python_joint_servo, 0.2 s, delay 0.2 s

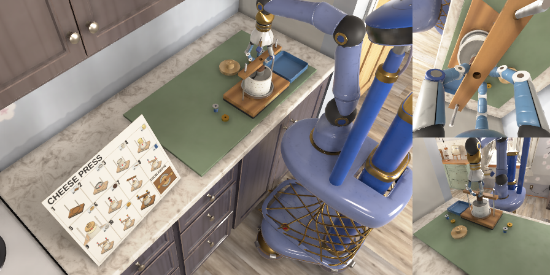R joints -34 5 -37 100 4 75 -3, 445 3 208, 0 1 -100, 100 0 0, 35, tips 0 -31 146, 18 14 143, -18 14 143. Torso joints 507. Base. Camera -229 1039 1231, 43 -45 -78, -74 -68 -1
arm.servo_j([-0.601, 0.092, -0.641, 1.749, 0.063, 1.316, -0.051])
arm.gripper.move(0.035)
arm.move_thumb(0.000, -0.031, 0.146)
arm.move_index(0.018, 0.014, 0.143)
arm.move_middle(-0.018, 0.014, 0.143)
torso.move(0.507)
base.move(0.000, 0.000, 0.000)

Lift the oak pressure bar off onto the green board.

arm.servo_j([-0.601, 0.091, -0.640, 1.744, 0.063, 1.322, -0.050])
arm.gripper.move(0.020)
arm.move_thumb(0.000, -0.017, 0.142)
arm.move_index(0.017, 0.005, 0.142)
arm.move_middle(-0.016, 0.005, 0.142)
